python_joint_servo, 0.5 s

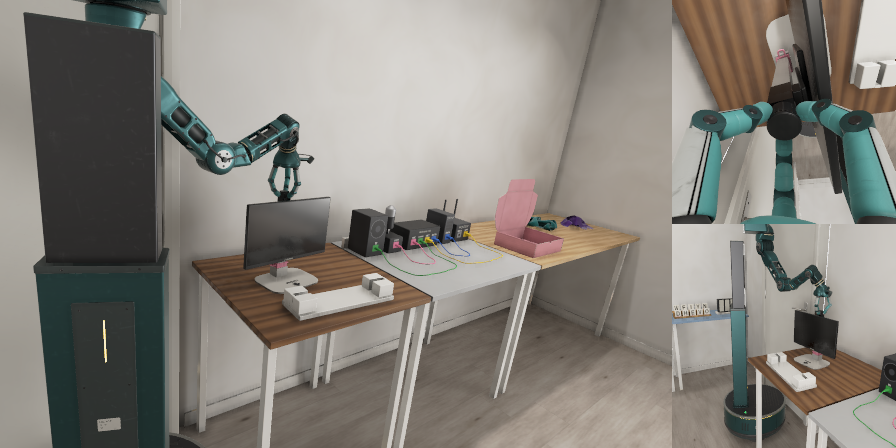R joints 62 40 79 27 -88 142, 380 -453 1101, 0 0 -100, -95 30 0, 28, tips 0 -22 152, 19 11 152, -20 12 152. Torso joints 841. Base. Camera -1034 -208 1408, 92 -29 -27, -27 -96 11
arm.servo_j([1.081, 0.693, 1.386, 0.472, -1.544, 2.483])
arm.gripper.move(0.028)
arm.move_thumb(0.000, -0.022, 0.152)
arm.move_index(0.019, 0.011, 0.152)
arm.move_middle(-0.020, 0.012, 0.152)
torso.move(0.841)
base.move(0.000, 0.000, 0.000)

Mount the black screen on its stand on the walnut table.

arm.servo_j([1.018, 0.643, 1.484, 0.153, -1.437, 2.943])
arm.gripper.move(0.035)
arm.move_thumb(0.000, -0.026, 0.152)
arm.move_index(0.023, 0.013, 0.152)
arm.move_middle(-0.023, 0.014, 0.152)
